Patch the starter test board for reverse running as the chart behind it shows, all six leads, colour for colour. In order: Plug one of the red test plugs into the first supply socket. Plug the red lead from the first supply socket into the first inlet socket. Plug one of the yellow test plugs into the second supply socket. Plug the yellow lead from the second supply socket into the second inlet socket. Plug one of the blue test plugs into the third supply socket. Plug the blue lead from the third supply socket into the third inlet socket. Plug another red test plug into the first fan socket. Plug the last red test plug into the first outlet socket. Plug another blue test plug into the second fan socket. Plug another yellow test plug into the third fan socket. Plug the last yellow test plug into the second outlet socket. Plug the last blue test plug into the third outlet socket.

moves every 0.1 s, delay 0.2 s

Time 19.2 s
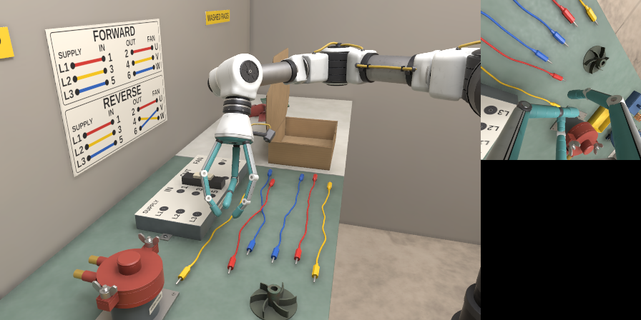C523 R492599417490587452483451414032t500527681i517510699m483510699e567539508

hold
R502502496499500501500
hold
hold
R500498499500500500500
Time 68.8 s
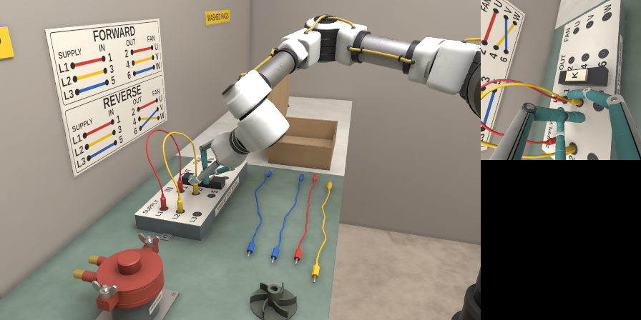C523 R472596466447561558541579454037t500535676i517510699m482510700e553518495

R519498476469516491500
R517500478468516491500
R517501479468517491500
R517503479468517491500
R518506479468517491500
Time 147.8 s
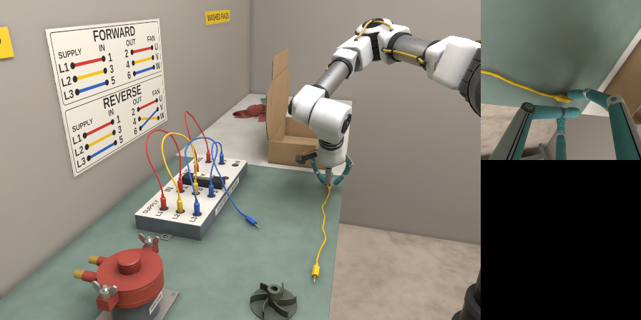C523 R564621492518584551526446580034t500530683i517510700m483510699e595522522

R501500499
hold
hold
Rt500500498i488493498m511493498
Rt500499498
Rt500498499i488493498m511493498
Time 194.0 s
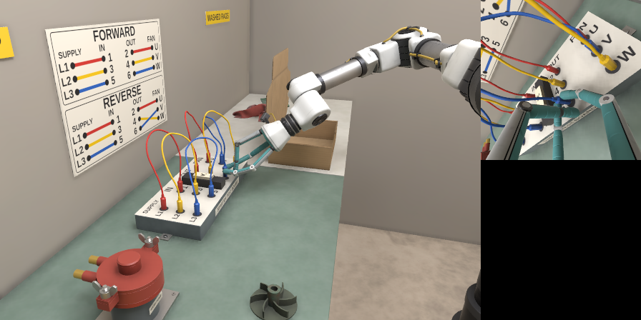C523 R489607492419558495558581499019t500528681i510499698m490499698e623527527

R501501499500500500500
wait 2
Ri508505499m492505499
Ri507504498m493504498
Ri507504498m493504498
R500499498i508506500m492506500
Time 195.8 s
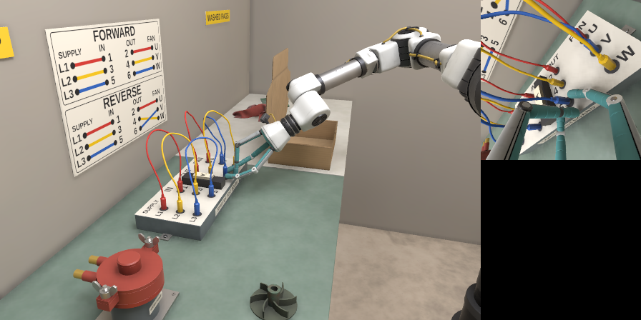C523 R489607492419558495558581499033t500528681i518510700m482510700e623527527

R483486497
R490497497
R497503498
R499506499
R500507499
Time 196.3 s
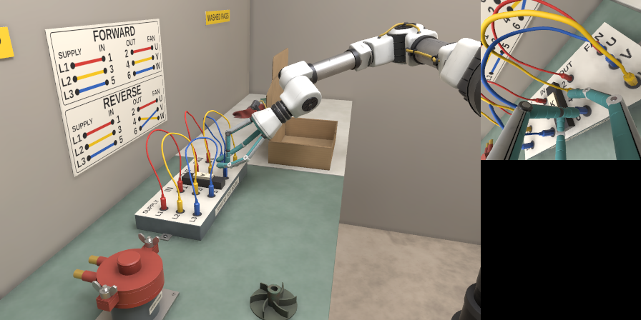C523 R483600492421561495560580504033t500528681i518510700m482510700e619525526

R500507498
R502509499
R503511499
R503512499t500503500
R504513499t500506498
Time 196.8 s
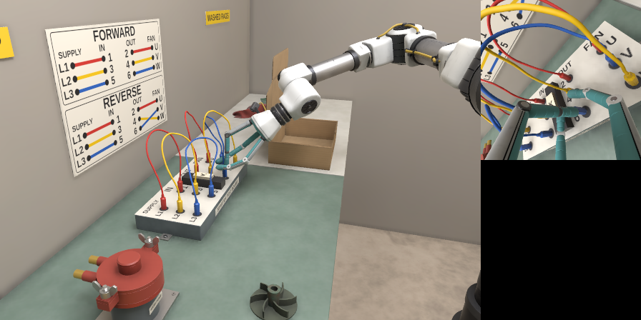C523 R483601492420560495560580504031t500525682i518510700m482510700e618525526

R503512499t500509497
Rt500511496
Rt500511494
Rt500513492
Rt500514489
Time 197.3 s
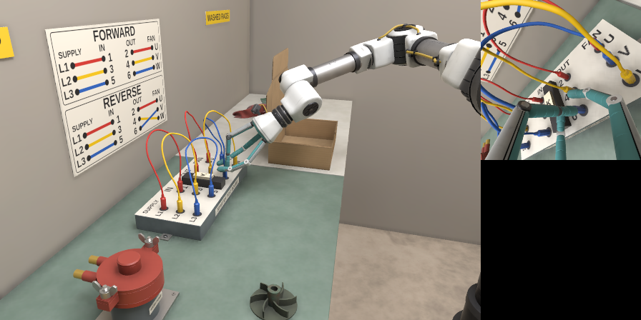C523 R484602492420560495560580504031t500525683i518510700m482510700e618526526

Rt500514489
R503506500t500514489
R506496500t500513489
R516487501
R531477501t500504497
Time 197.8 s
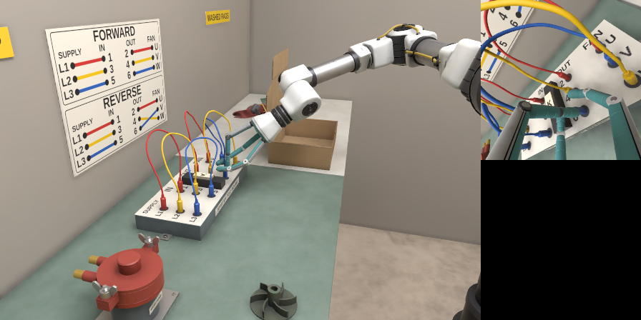C523 R483602492420560495560580504033t500529680i518510700m482510700e618526526

R545471496500502500500t500492507
R556475489500505497500t500489509
R557482480500508494500t500491507
R554488472500511491500
R547492471500512490500
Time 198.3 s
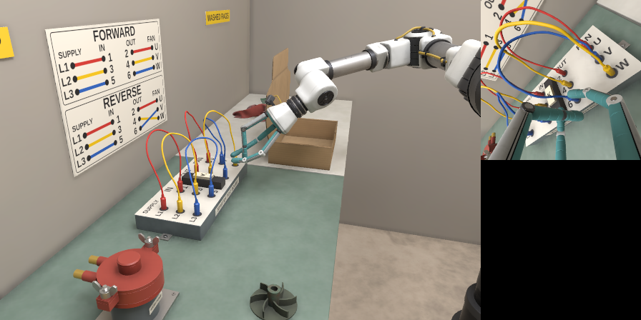C523 R496595492421561497561579502036t500532678i518510700m482510700e633528526

R538495475500511491500
R526496483500508494500
R515498490
hold
hold
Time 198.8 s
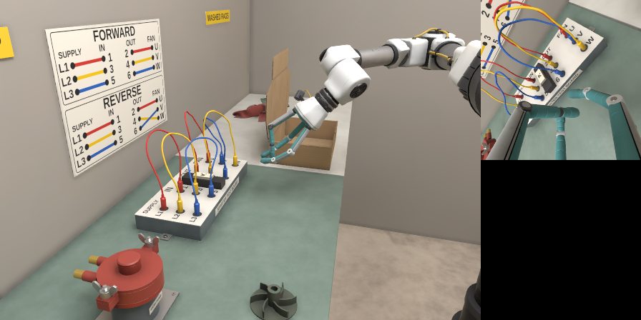C523 R515592483429570508569572492033t500528681i518510700m482510700e640529525

hold
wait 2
Rt500483511i512508501m487507501
Ri517511503m482510503
Rt500482510i518511503m482510503
Rt500481508i518510501m482511501
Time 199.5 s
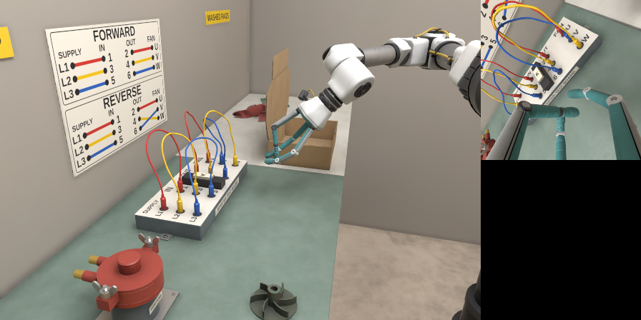C523 R516592482430571509570571491036t500519687i523513700m476513700e640529525

Rt500481508i518510500m482511500
Rt500480507i518511500m482511500
Rt500480506i518511499m482511499
Rt500479505i516509499m485509499
Rt500479504i513507499m487507499
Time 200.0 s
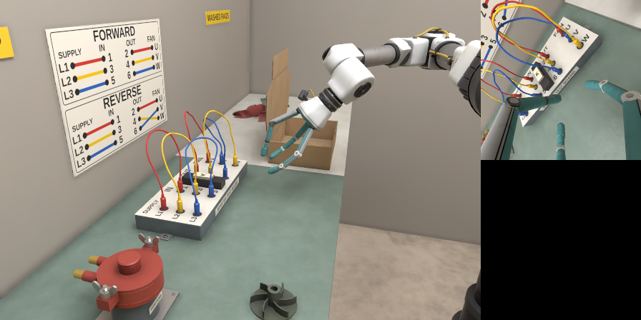C523 R516592482430571509570571491070t500491700i550529703m449529703e640529525

Rt500479503i510505499m490505499
Rt500479501i508505499m491505499
Rt500478500i507504499m492504499
Rt500478499i506504499m493504499
Rt500478498i506503499m494504499
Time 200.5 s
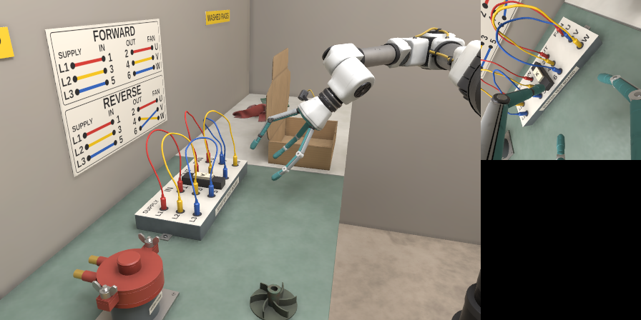C523 R516592482430571509570571491124t500457706i570540701m429541701e640529525

Rt500478497i506503499m494504499
Rt500479496i505503499m494503499
Rt500483497i505503500m496502500
Rt500488498i504502500m498501500
Rt500491498
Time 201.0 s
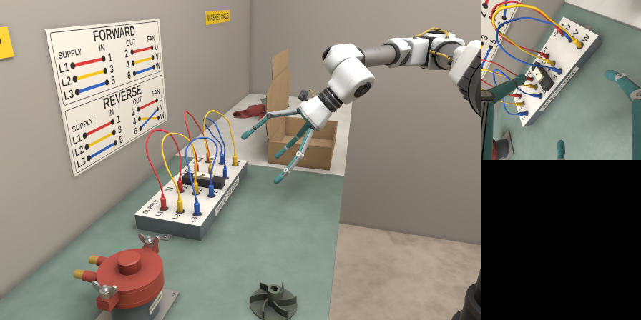C523 R516592482430571509570571491164t500421703i580546700m419547700e640529525

Rt500492499
hold
hold
hold
hold
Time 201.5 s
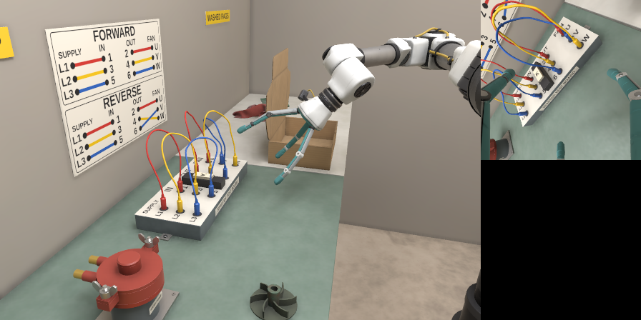C523 R516592482430571509570571491175t500404700i584548700m417548700e640529525

hold
hold
hold
hold
hold
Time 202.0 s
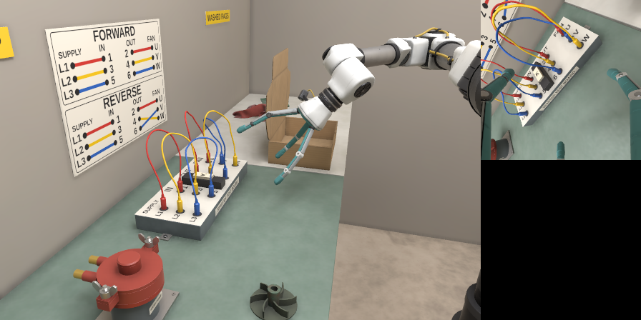C523 R516592482430571509570571491175t500404700i584548700m417548700e640529525

done
